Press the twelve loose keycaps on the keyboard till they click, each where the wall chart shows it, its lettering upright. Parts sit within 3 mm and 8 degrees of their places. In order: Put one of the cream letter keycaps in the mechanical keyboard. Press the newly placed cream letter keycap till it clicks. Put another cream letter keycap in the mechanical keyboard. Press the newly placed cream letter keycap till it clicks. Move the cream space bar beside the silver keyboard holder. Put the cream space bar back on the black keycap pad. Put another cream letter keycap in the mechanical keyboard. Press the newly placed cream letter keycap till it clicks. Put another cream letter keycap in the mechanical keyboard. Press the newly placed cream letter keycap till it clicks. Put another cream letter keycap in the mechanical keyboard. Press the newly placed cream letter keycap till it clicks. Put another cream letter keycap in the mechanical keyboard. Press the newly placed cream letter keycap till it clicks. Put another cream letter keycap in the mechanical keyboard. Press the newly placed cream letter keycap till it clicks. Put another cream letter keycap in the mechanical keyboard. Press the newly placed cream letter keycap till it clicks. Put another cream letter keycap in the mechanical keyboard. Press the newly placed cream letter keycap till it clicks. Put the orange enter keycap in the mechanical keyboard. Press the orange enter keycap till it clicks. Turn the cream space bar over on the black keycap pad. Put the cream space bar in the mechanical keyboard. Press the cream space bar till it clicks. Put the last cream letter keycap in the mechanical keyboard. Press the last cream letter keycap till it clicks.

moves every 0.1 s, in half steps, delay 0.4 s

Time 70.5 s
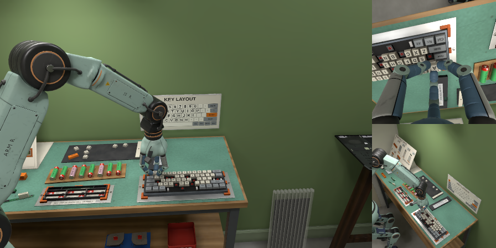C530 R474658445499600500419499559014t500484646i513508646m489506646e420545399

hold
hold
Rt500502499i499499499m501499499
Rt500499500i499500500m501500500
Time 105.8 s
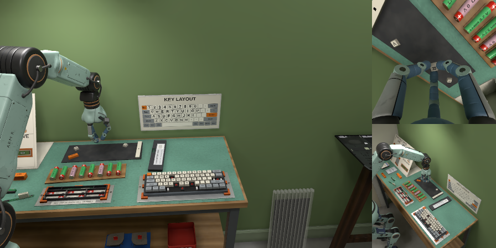C530 R410654494500600500403500477014t500484646i512507647m487507647e396553418

R564500462499570498500
R560500464499568498500
R562500463500568500500
R562500463500566500500i496497498
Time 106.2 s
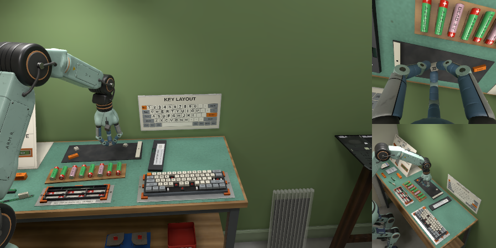C530 R425653486500600500404500529014t500484646i512507647m487507647e401549413

R564500462499570498500
R563500465499570498500
R563500465500568500500
R562500463500568500500
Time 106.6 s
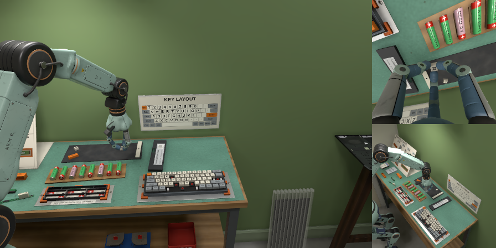C530 R439653478500600501432499573014t500484646i512507647m487507647e406547410

R562500463499568498500
R560500464497568499500
R565502461500570500500m503496499
R573504458499568498500
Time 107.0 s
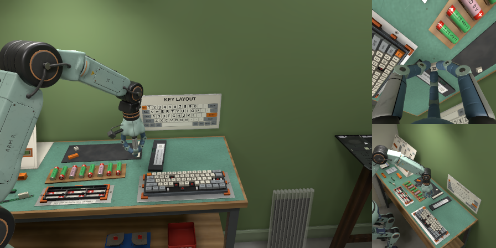C530 R453653470500600501479499598014t500484646i512507647m487507647e411547407

R581508452499566498500
R585518450500554500500
R583528451500540500500
R557534466499522498500
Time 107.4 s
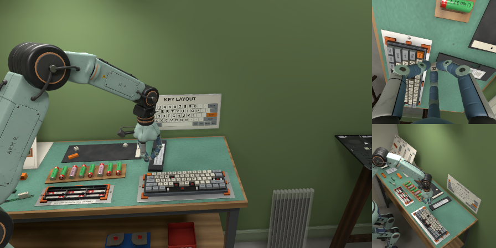C530 R467653461500600500531500595014t500484646i512506647m487507647e416547405

R529538483
R509528496
R503514501502500499500
hold
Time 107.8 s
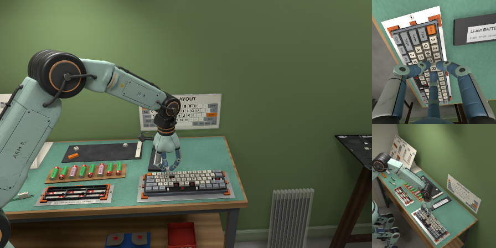C530 R485658451499600500563500577014t500484646i512506647m487506647e426551403

R499500498500500500500
hold
Ri496498498m504498498
Rt500503499i497499498m503498498
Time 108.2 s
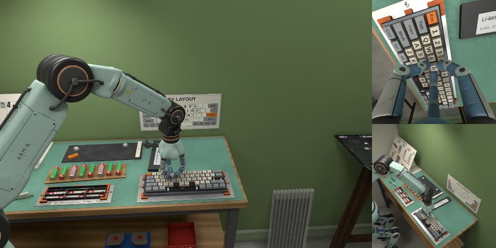C530 R487663450500600500565500576014t500484647i512506647m487506647e430554404

Rt500501500i499499500m501499500
Rt500499500i501500500m499500500
Rt500497500i503501500m497501500
Rt500497500i503502500m497502500
hold
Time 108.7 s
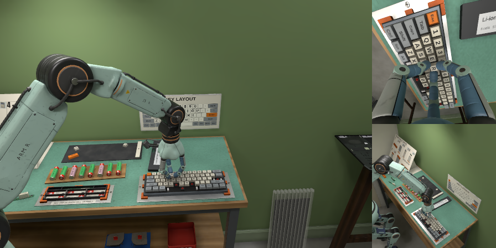C530 R487663449500600500565500576014t500484647i512507646m487507647e430554404

Rt500500499i503502500m498502500
Rt500501500
Rt500501500
hold
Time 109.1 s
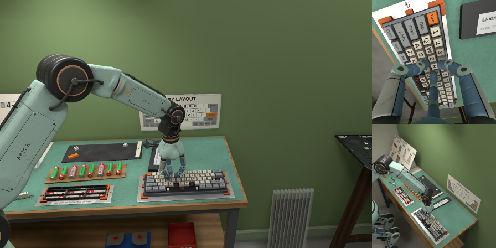C530 R487663449500600500565500576020t500480647i514508647m484508647e429554404

hold
R500498500t500505500i496498500m506497499
R500494500
Rt500505500i496498500m506497499
R501498502t500505500i495498500m505497500
Rt500505500i496498500m504498500
R501502502t500505500i495497500m504498500
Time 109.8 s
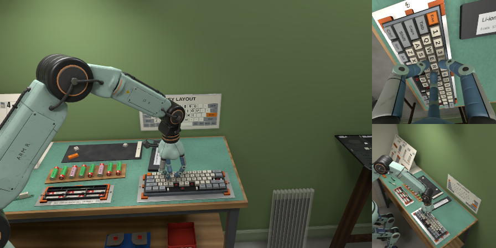C530 R487662449500600500565500576018t500484647i515509647m485508647e429554404

Rt500505500i495497500m505497500
R502504499t500505500i495497500m505497500
R502504499i495497500
R500506500t500505498i494496497m506496497
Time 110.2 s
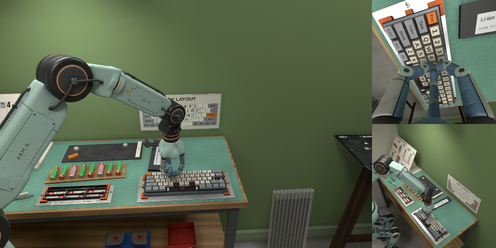C530 R488662450500600500565500576006t500490647i510506647m491505647e429554404

R500506500500508500500t500508496i491494494m509495494
R499508498500512500500
R499512498500508500500
R500516500
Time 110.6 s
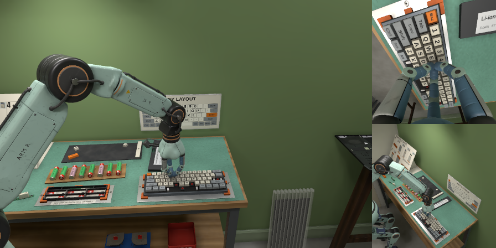C530 R488662450500600500564500576000t500493648i507504648m494504648e430554404

R500522500498502501500
R500528500
R500528500
hold
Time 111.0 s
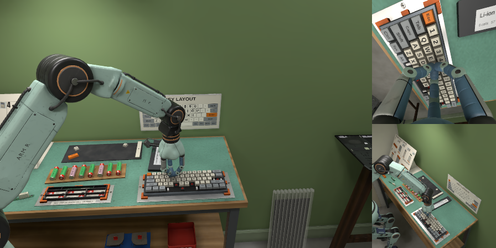C530 R488663450501600501569499573000t500494647i507504647m495504647e430554404

hold
R500508500t500504498i493496496m506495497
R494486502t500494500i502501498m497500499
R468462514500498500500t500484500i512506499m487506500
R438446530502496499500t500484499i515508500m484509500
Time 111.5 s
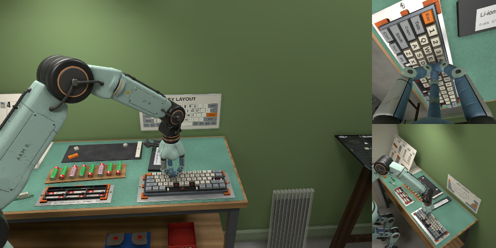C530 R488663450501600500569500572000t500495646i507505647m495505646e430555404

R409456544500490500500t500486500
R393478553498484501500
R385490556500480500500i503502500
R384496557501474502500
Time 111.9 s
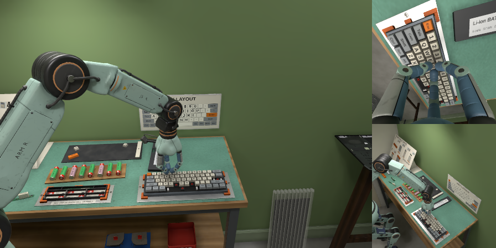C530 R483658452500600500569500573013t500484647i512507646m488507646e427552403

R384498557501472502500
R384500557501472502500
R384500557501472502500
R385500556498472501500
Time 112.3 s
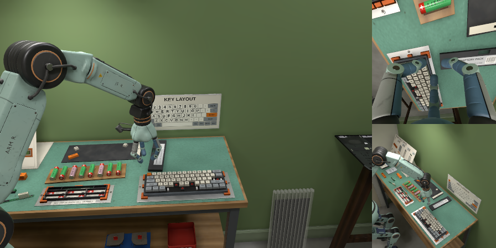C530 R459653463501600500559500581035t500474647i522513647m478513647e415546404

R382500558498470501500
R385502556501470502500
R385502556501472502500
R385504556501472502500
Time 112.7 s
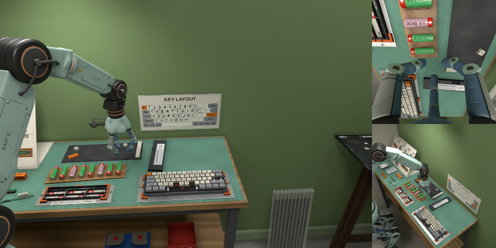C530 R433653476501600500540500592036t500474647i522513647m478513647e405545407

R385510558501474502500
R388518556501478502500
R400536548501484502500
R418550539501490502500
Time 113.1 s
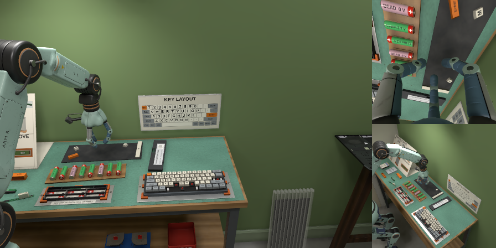C530 R407653488501600500518500598036t500474647i522513647m478513647e396548413

R449554525
R481546511
R495528503
hold
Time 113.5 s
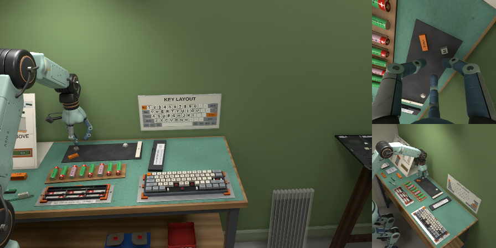C530 R384659499501600500503500600036t500474647i522513647m478513647e387555421

hold
hold
R500508500500498500500t500505500i496498500m504497500
R500514500
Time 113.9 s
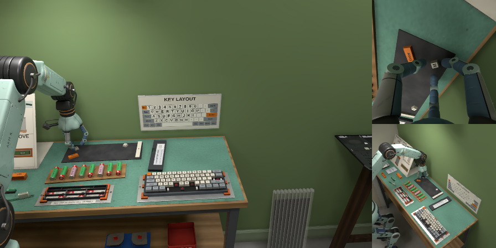C530 R379667502500600500502500600036t500474647i522513647m478513647e384561427

R500514500t500505500i496497500m505497500
R500512500t500505500i496497500m505497500
R500508500t500505500i496497500m505497500
R500504500t500505500i496498500m505497500
Rt500505500i495498500m505497500
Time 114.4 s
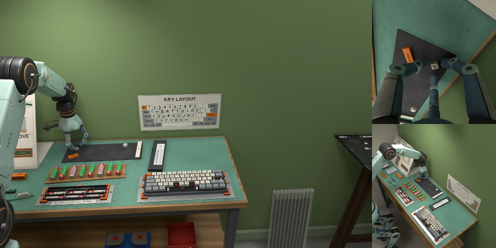C530 R379668502500600500501500600030t500478647i520512647m480511647e384562427

Rt500505500i495498500m506497500
Rt500501500i498499500m506497499
Rt500503499i496497498m506497497
Rt500503498i495497497m506497496
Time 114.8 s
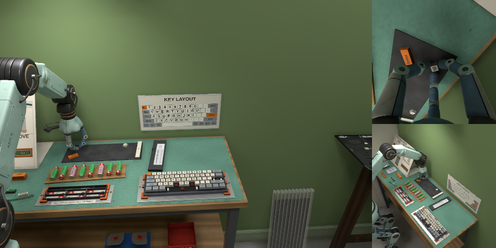C530 R379670502500600500502500600019t500484647i516509647m485509647e384562428

hold
R499500498i496497497
R502482499i497497498m505497498
R505462497500502500500
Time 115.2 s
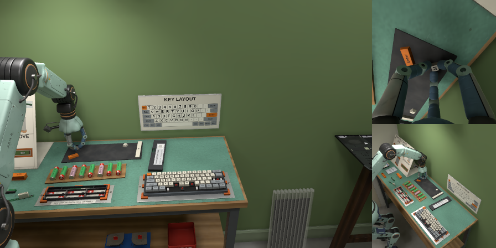C530 R379670502500600500502500600015t500486647i514508647m486508648e384562428

R525442488500510500500
R551434475500520500500
R579444464500538500500
R595462455498556501500
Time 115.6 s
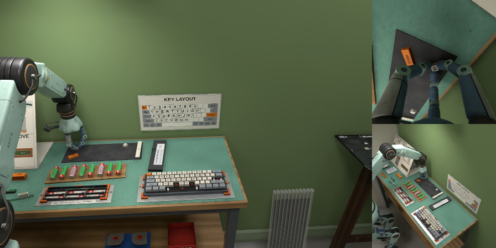C530 R379669502500600500501500600014t500486647i513508646m487508647e384562427

R589480457497564499500
R578490462499568498500
R570498467499568498500
R564500469499566498500
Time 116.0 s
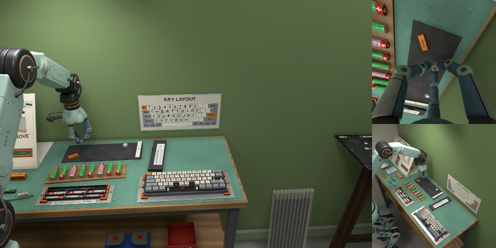C530 R390656497500600501518499598014t500486647i514507646m487507647e389553419

R562500470499568498500t500504498m503497498
R562498470500568500500
R562500470500566500500
R562500470499568498500
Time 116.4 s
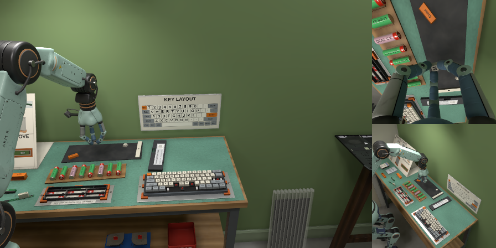C530 R408653488500600500564500577014t500486647i514507646m487507647e395548413

R562500470499568498500
R563500472499568498500
R563500472499568498500
R562500470499566498500
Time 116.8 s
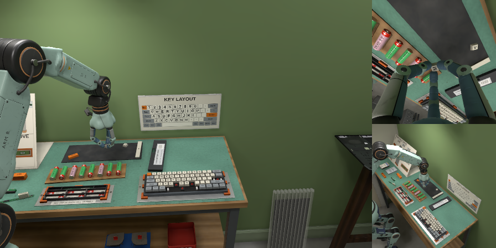C530 R422653482499600500594501535014t500486646i514507646m487507647e400546410

R562500470499568498500
R560500471502568499500
R560500471502566499500
R564500469499568498500
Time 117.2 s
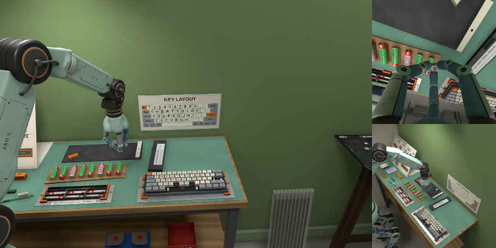C530 R436653475500600500599500483014t500486646i514507646m487507647e405545408

R562500470497568499500
R560500471499566498500
R560500471499566498500
R562500470500568500500
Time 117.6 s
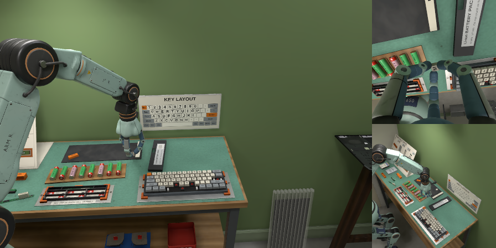C530 R450653468500600501577501436014t500486646i514507646m487507647e410545405

R564500469500568500500
R564500469499568498500
R565502468499568498500
R571502466499568498500
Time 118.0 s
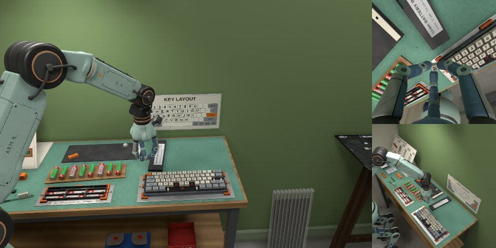C530 R464653462500600500535500406014t500486646i514507646m487507647e416547404

R582504461499566498500
R594508456499562498500
R598518453500550500500
R587528458502532499500
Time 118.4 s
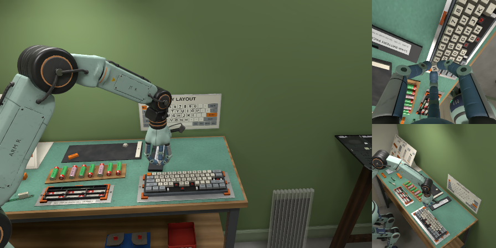C530 R478653455500600500483500402014t500486646i514507646m487507647e422549403

R559536473501516497500
R530536487499506498500
R509526496
R502514499
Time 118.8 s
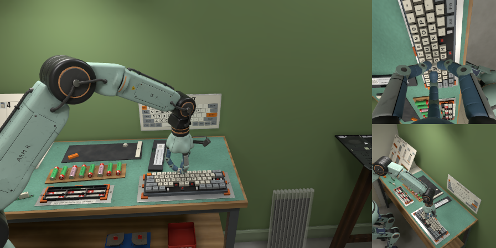C530 R498655445499600500441499419014t500486646i514507646m487507647e434555401

hold
hold
hold
Rt500502499i498499499m502499499
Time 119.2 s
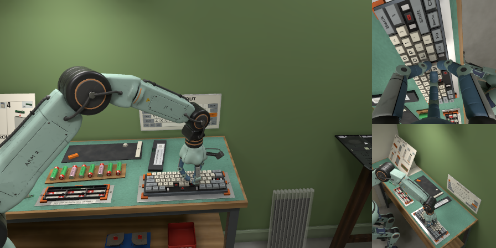C530 R507662442500600500435500424014t500486646i514507646m487507647e440561401

Rt500499500i499500500m501500500
Rt500498500i502501500m498501500
Rt500497500i503502500m497502500
hold
Rt500498500i501501500m498501500
hold
Rt500499500
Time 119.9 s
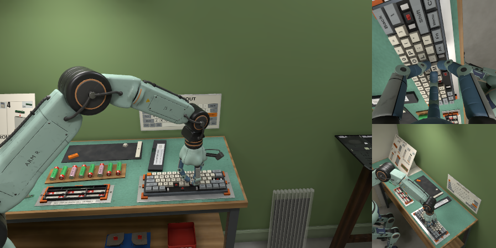C530 R507663442500600500435500424016t500484647i514508647m486508647e440561401

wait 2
R500496500t500505500i496497500m506497500
R500494500
Rt500505500i496497500m506497499
R499498498t500505500i495497500m506497499
R499500498t500505500i495498500m505497500
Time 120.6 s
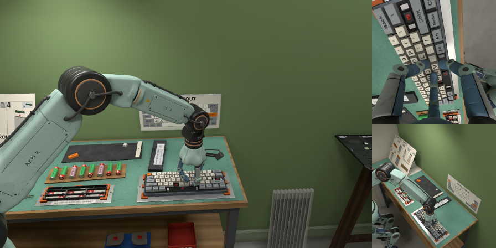C530 R507663442500600500435500424022t500481647i516510647m483509647e440561401

R499502498t500505500i495497500m504497500
Rt500505500i495497500m505497500
R499504498t500505500i495497500
R499510498t500504498i495497497m506497497
